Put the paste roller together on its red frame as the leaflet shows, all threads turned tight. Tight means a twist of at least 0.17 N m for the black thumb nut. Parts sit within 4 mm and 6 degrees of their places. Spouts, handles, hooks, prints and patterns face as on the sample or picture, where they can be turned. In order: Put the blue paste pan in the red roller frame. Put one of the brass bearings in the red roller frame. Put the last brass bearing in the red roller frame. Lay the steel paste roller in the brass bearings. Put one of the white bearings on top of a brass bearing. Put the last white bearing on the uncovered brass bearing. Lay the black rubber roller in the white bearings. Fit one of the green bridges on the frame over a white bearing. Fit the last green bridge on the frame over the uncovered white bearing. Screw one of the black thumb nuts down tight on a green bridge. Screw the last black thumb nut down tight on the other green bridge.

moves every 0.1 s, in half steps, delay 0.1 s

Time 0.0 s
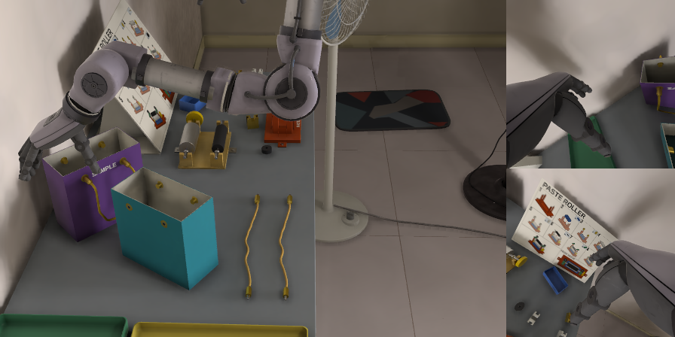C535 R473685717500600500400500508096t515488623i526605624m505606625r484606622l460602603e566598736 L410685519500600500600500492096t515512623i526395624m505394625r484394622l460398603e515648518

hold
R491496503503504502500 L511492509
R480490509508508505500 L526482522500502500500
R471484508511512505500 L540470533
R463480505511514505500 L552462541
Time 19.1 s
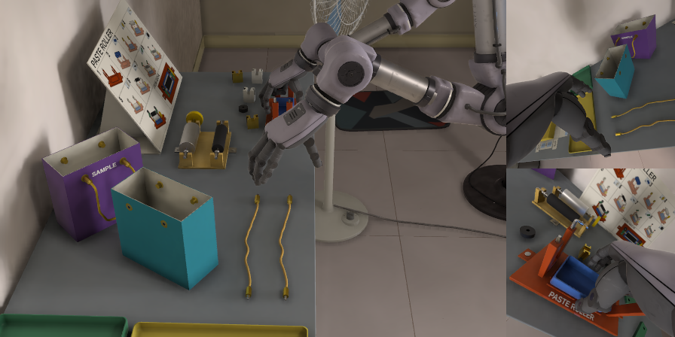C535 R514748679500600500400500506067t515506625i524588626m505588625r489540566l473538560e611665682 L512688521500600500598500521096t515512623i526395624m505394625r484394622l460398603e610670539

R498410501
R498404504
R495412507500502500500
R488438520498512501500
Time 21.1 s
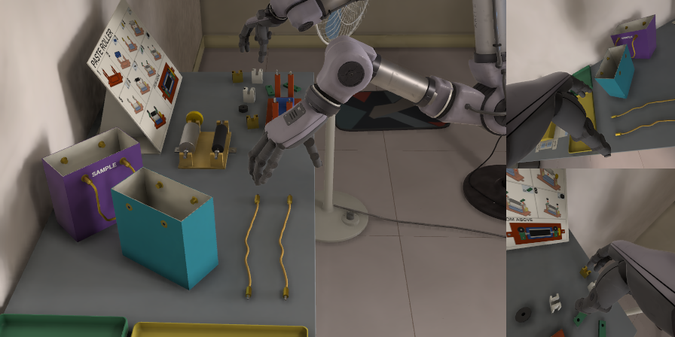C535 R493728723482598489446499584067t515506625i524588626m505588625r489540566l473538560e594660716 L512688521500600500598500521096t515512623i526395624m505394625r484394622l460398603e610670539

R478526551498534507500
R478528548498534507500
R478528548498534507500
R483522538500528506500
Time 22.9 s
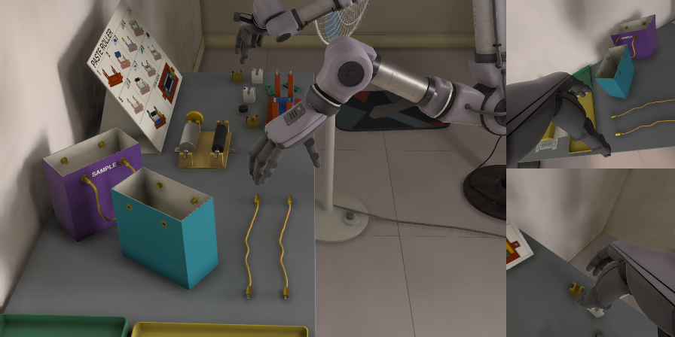C535 R484738740471596495485500599042t515518625i523576626m505574625r489540566l473538560e579664713 L512688521500600500598500521096t515512623i526395624m505394625r484394622l460398603e610670539

Rt500503500
Rt500503499i500496499m500497499
Rt500501500i500499500m500499500
R496508501t500501500
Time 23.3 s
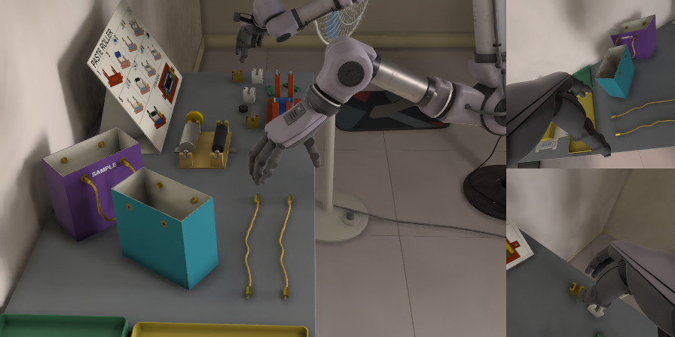C535 R484738740471596495485500599032t515523624i522569625m505570625r489540566l473538560e579664713 L512688521500600500598500521096t515512623i526395624m505394625r484394622l460398603e610670539

R487522500
R485532497
R486538496501498502500
R490542498
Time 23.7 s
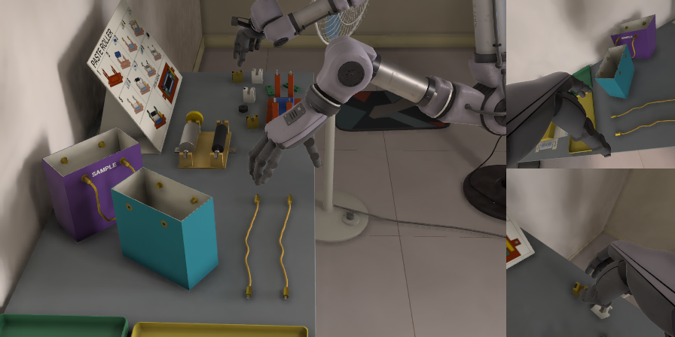C535 R482742740471596495485500599031t515524624i522570626m505570625r489540566l473538560e576666710 L512688521500600500598500521096t515512623i526395624m505394625r484394622l460398603e610670539

R496540501
R498534501
R500530500
R500520500
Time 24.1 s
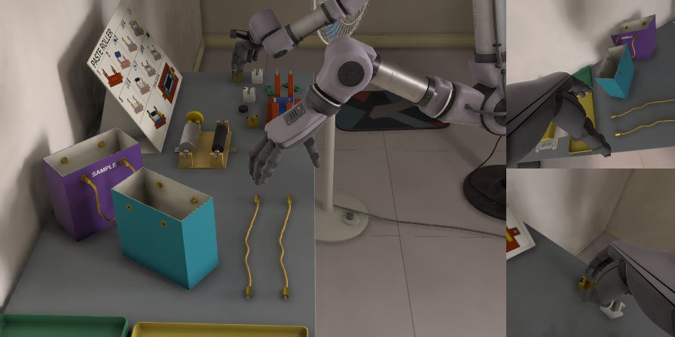C535 R480751740470595495484500599031t515524624i522570626m505570625r489540566l473538560e571669706 L512688521500600500598500521096t515512623i526395624m505394625r484394622l460398603e610670539

hold
hold
hold
hold
Rt500504500i500495500m500497500
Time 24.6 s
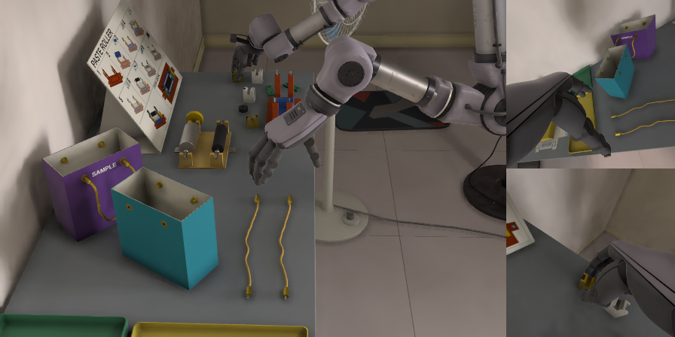C535 R480753740470595496484500599031t515524624i522570626m505570625r489540566l473538560e570669704 L512688521500600500598500521096t515512623i526395624m505394625r484394622l460398603e610670539

Rt500505500i499494500m500495500
Rt500505500i499493500
Rt500505500m500495500
Rt500504500m500496500
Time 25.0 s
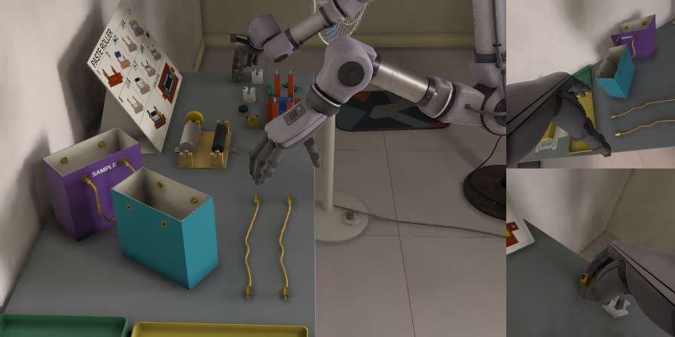C535 R480753740470595496484500599020t515529624i522563626m505565625r489540566l473538560e570669704 L512688521500600500598500521096t515512623i526395624m505394625r484394622l460398603e610670539

Rt500504499i500496499m500498500
Rt500508497i499493498m500497498r500500498l500500498
Rt501513496i499491497m500495497r500500497
Rl500500497
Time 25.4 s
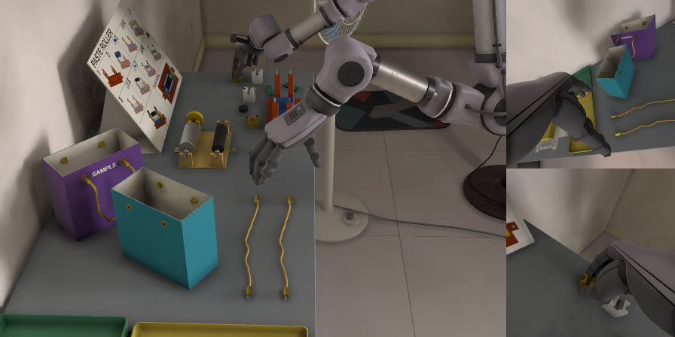C535 R481753740470595496484500599015t515531624i522561626m505562625r489540564l473538558e570669704 L512688521500600500598500521096t515512623i526395624m505394625r484394622l460398603e610670539

Rt502513496m500495498r500500497
Rr500500497l500500498
Rl500500498
Rr500501497l500500498
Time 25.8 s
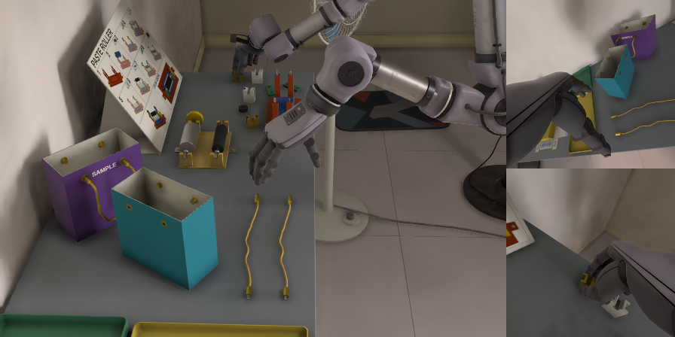C535 R481753740470595496484500599014t515532624i522561625m505562624r489541561l473538556e570669704 L512688521500600500598500521096t515512623i526395624m505394625r484394622l460398603e610670539

R500490500
R500474500r500501497l500501498
R501452502
R498432501
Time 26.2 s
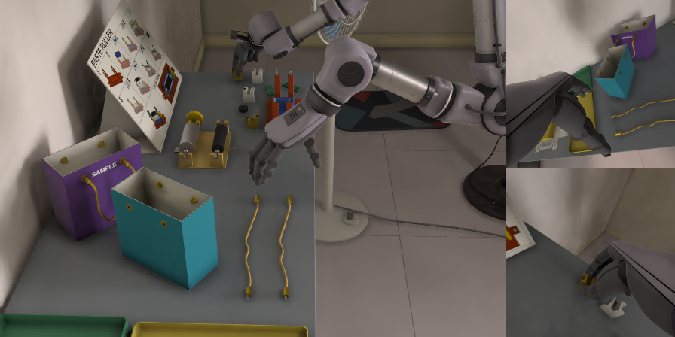C535 R481749740470595496484500599014t515532624i522561625m505562624r488542557l473538553e571669706 L512688521500600500598500521096t515512623i526395624m505394625r484394622l460398603e610670539

R498418501r500501499l500501498
R500412500
R500418500
R500430500
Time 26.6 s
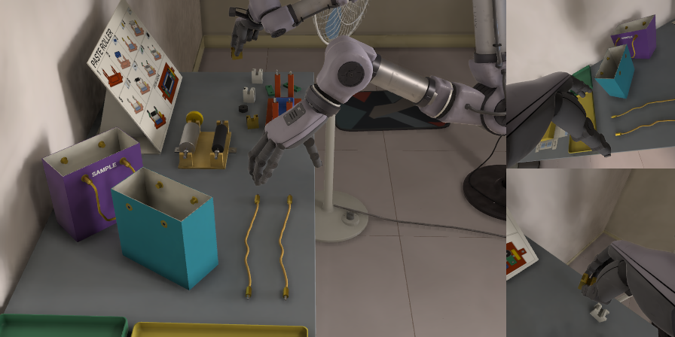C535 R481731740470595496484499599014t515532624i522561625m505562624r488543556l472539551e578664714 L512688521500600500598500521096t515512623i526395624m505394625r484394622l460398603e610670539

R500444500
R500462500
R499478498
hold
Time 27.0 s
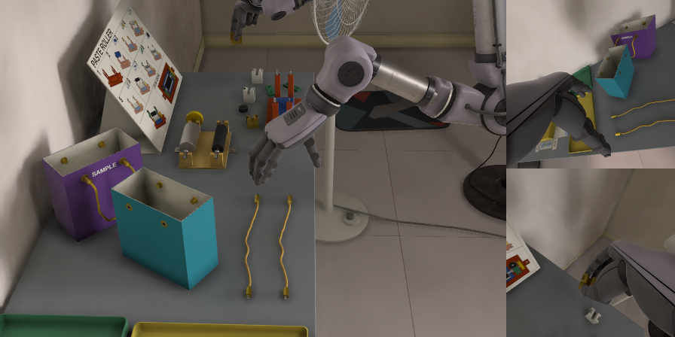C535 R481721740470595496484499599014t515532624i522561625m505562624r488543556l472539551e580659722 L512688521500600500598500521096t515512623i526395624m505394625r484394622l460398603e610670539

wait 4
R498498501
hold
R498500501
hold
hold
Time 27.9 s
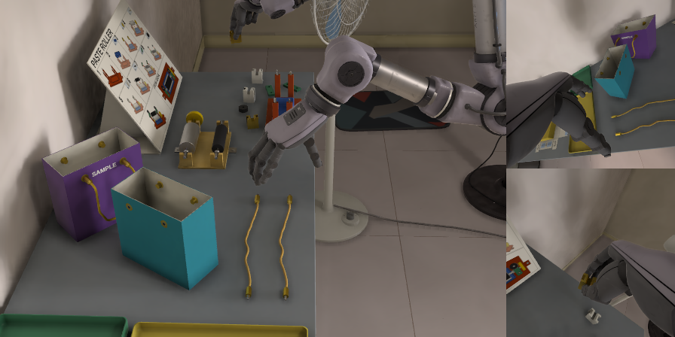C535 R480720740470595496484500599014t515532624i522561625m505562624r488543556l472539551e580659723 L512688521500600500598500521096t515512623i526395624m505394625r484394622l460398603e610670539

hold
B503504500
B509514500
B518527500
R498500494 B524537500
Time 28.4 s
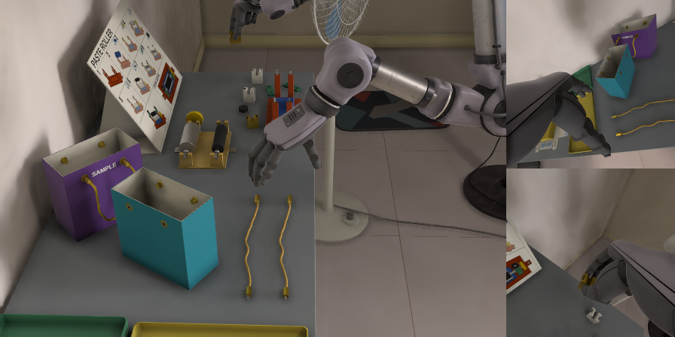C535 R480720738471595496484499599014t515532624i522561625m505562624r488543556l472539551e579659720 L511689519500600501598500521096t515512623i526395624m505394625r484394622l460398603e609670537

B526540499
B525538499
B519529500
B510515500
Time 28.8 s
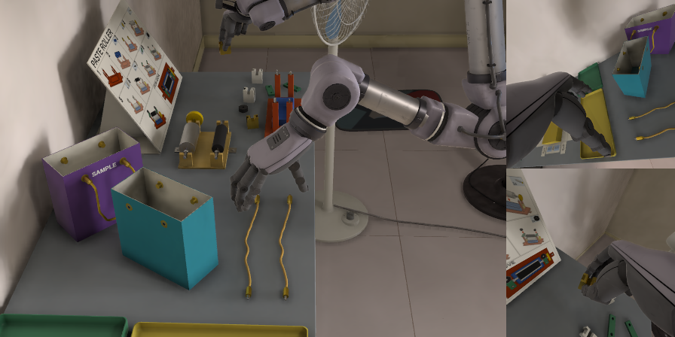C535 R472720719470595496484500599014t515532624i522561625m505562624r488543556l472539551e572659702 L504688500500600500598500521096t515512623i526395624m505394625r484394622l460398603e601670518

Rt503513496i499491497m500495499l500501500
hold
hold
hold
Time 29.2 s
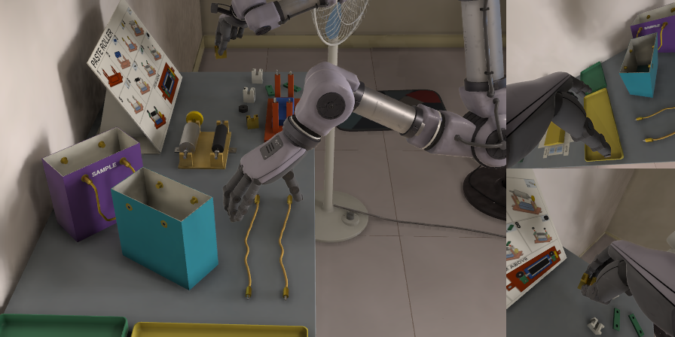C535 R471720715471595496484499599014t516532624i522561625m505561625r488543556l472540551e570659697 L502688496500600500598500521096t515512623i526395624m505394625r484394622l460398603e599670514

hold
hold
R518500493500502500500
R539500485500506500500
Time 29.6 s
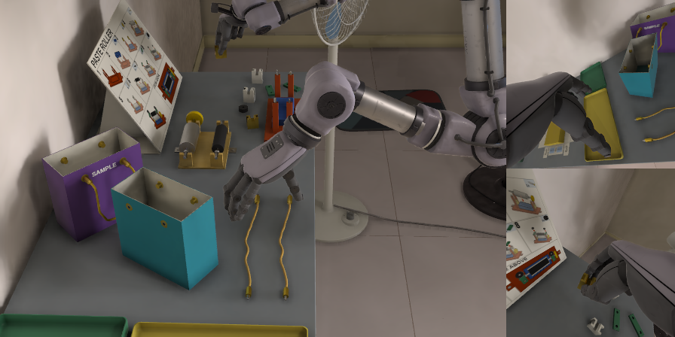C535 R471720715470595496484500599014t516532624i522561625m505561625r488543556l472540551e570659697 L502688496500600500598500521096t515512623i526395624m505394625r484394622l460398603e600670514

R564500477500510500500
R579500472500512500500
R586502468498514501500
R589502466498514501500
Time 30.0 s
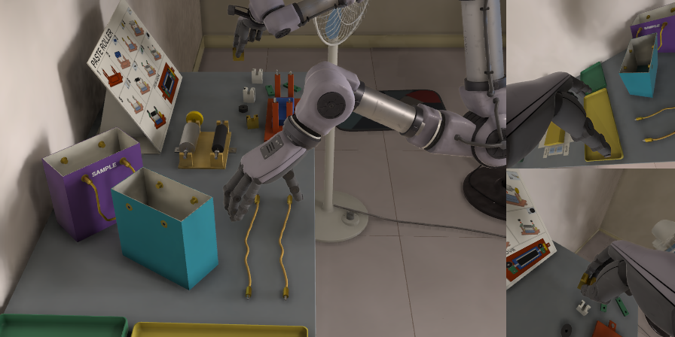C535 R486720709470595498492499600014t516532624i522561625m505561625r488543556l472540551e580657696 L502688496500600500598500521096t515512623i526395624m505394625r484394622l460398603e600670514

R592502466499514498500
R589504466499514498500
R577504471500512500500
R567504474500512500500
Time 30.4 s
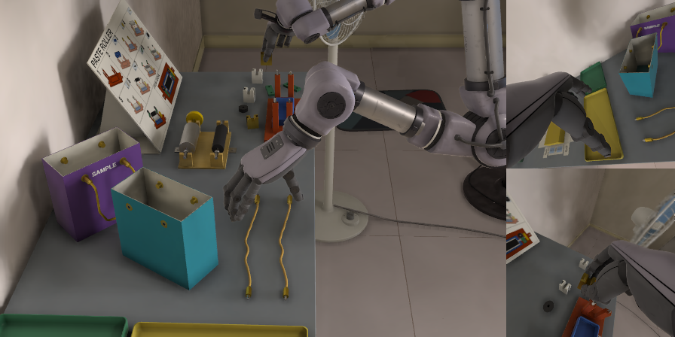C535 R505721702470595501503500600014t516532624i522561625m505561625r488543556l472540551e596655690 L502688496500600500598500521096t515512623i526395624m505394625r484394622l460398603e600670514

R548504482
R529502488498504501500
R515500495
R506500498
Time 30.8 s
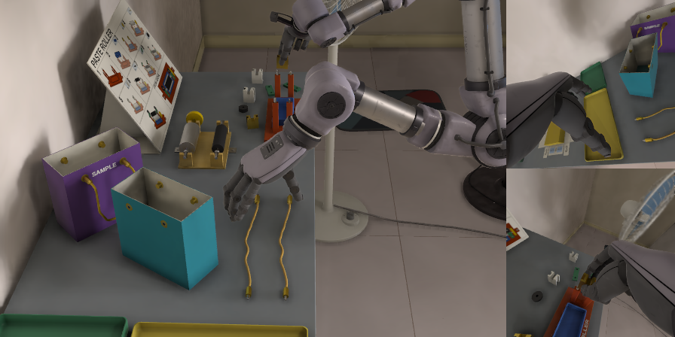C535 R515721699469595502508500600014t516532624i522561625m505561625r488543556l472540551e605654684 L502688496500600500598500521096t515512623i526395624m505394625r484394622l460398603e600670514

Rt501513496
R500500500
hold
hold
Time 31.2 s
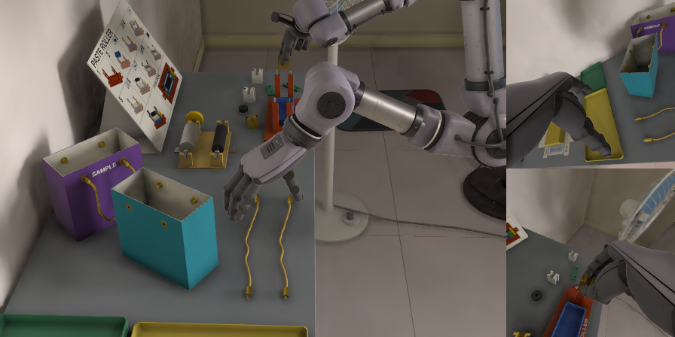C535 R515721698469595502508500600014t515532624i522561625m505561625r488543556l472540551e606654684 L502688496500600500598500521096t515512623i526395624m505394625r484394622l460398603e600670514

hold
hold
R501500502
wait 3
R500506500503502497500
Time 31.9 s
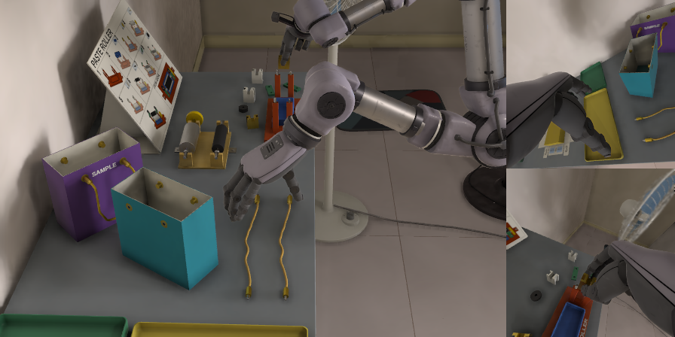C535 R515721699469595502508500600014t515532624i522561625m505561625r488543556l472540551e606653684 L502688496500600500598500521096t515512623i526395624m505394625r484394622l460398603e600670514

R500512497505502496500
R500518497
R500522500
R501522502
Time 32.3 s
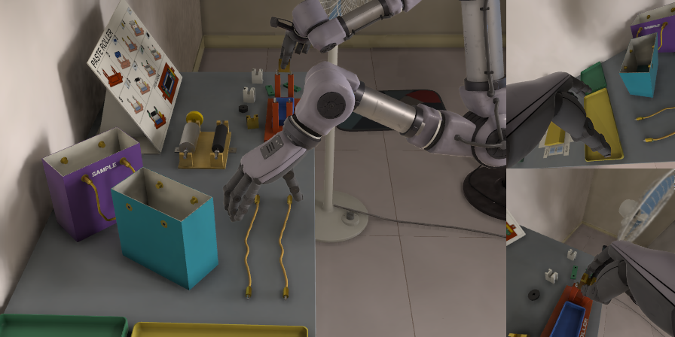C535 R515724698471596504509498600014t515532624i522561625m505561625r488543556l472540551e605656681 L502688496500600500598500521096t515512623i526395624m505394625r484394622l460398603e600670514

R499520498
R500512500
hold
hold
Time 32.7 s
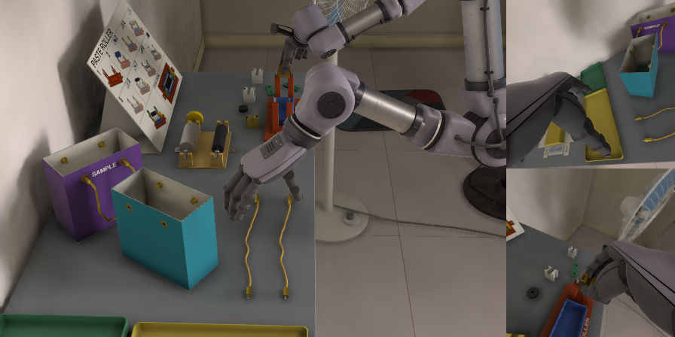C535 R515728698471596504509498600014t515532624i522561625m505561625r488543556l472540551e604657679 L502688496500600500598500521096t515512623i526395624m505394625r484394622l460398603e600670514

hold
R500518500
R500540500t501512497
R499552498
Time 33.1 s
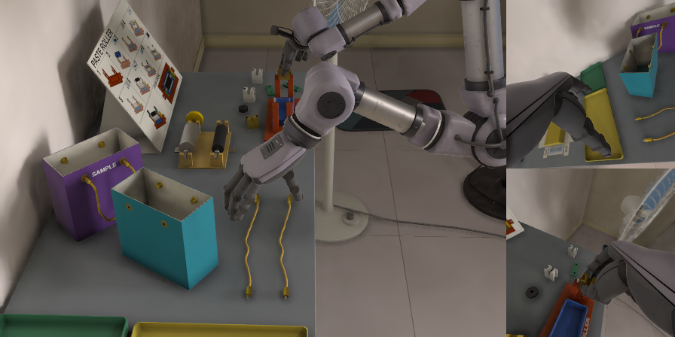C535 R515731699471596504508498600014t515532624i522561625m505561625r488543556l472540551e604657679 L502688496500600500598500521096t515512623i526395624m505394625r484394622l460398603e600670514

R500554500
R500548500t502511497i499492498m500496498
R503538500t502510497i499493498m500497498
R502526499t502509497i500494498
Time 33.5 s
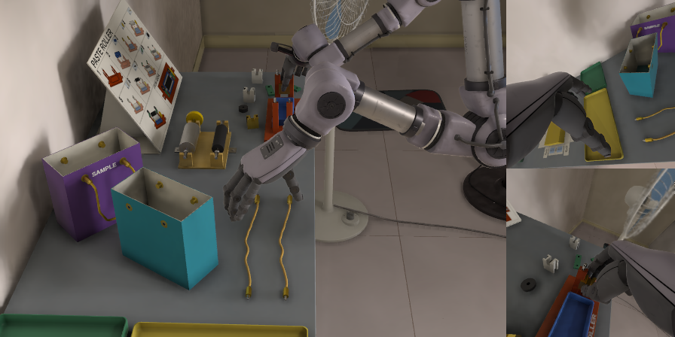C535 R515742698471596504508498600014t515532624i522560626m505561625r488543556l472540551e601661674 L502688496500600500598500521096t515512623i526395624m505394625r484394622l460398603e600670514

R500518500t501508498m500498499
R500510500
Rt501511497i499492498m500496499
Rt501513496m500495498
